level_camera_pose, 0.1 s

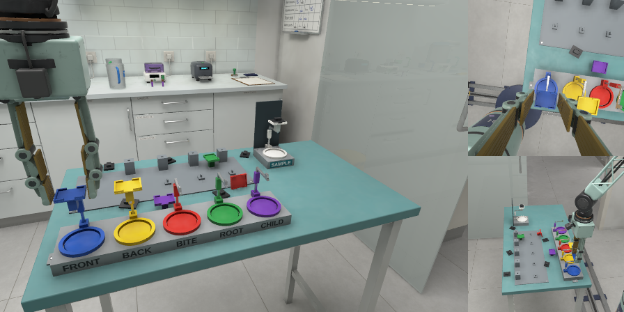R -282 261 443, -1 100 2, 94 0 34, 58. Base. Camera 411, 1 41 91, 100 -2 0
R430565361499600502594500534058 B500500500

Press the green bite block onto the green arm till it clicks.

R431559363499600502595500533065
